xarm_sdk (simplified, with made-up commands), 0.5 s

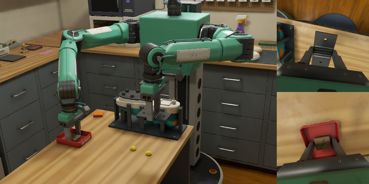R 749 -154 872, 0 0 -100, 100 7 0, 56. L 739 219 1049, 1 0 -100, 100 9 1, 57. Base. Camera 1653 692 1547, -80 -47 -37, -49 87 -4
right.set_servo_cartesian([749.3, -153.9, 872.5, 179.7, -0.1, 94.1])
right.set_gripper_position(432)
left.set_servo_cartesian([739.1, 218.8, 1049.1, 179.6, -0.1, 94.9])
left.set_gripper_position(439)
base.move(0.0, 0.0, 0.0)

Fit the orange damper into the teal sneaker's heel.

right.set_servo_cartesian([721.3, -159.1, 917.9, 179.9, -0.1, 85.7])
left.set_servo_cartesian([739.1, 218.8, 1049.3, 179.6, 0.0, 94.9])
left.set_gripper_position(363)
base.move(-0.1, 0.0, 0.0)
